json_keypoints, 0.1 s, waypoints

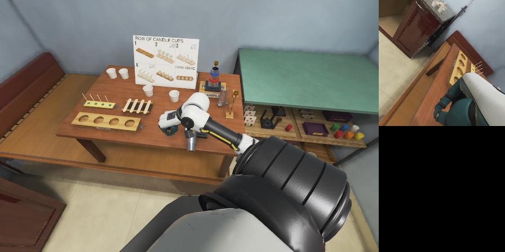R 403 -287 136, 12 -3 -99, 75 66 7, 0, tips 15 40 124, 17 51 126, 7 44 68, -10 41 60, -22 40 55. Base. Head -45 52. Camera 44 -58 721, 44 -43 -79, -70 -71 0
{"arm": {"points": [388.0, -282.4, 255.1, 395.5, -293.2, 135.4, 410.5, -280.0, 136.8], "thumb": [14.9, 39.9, 124.1], "index": [17.3, 51.0, 125.5], "middle": [6.6, 43.5, 67.8], "ring": [-9.8, 41.4, 60.3], "little": [-21.7, 40.5, 54.8]}, "base": [0.0, 0.0, 0.000], "head": [-0.780, 0.904]}

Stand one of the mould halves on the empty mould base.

{"arm": {"points": [385.9, -282.9, 253.1, 394.4, -296.1, 133.7, 409.4, -282.9, 135.0], "thumb": [14.9, 43.3, 122.9], "index": [17.4, 50.5, 125.2], "middle": [6.6, 43.5, 68.0], "ring": [-9.9, 40.4, 61.0], "little": [-21.4, 40.5, 54.8]}, "base": [0.2, 0.9, 0.000], "head": [-0.777, 0.903]}
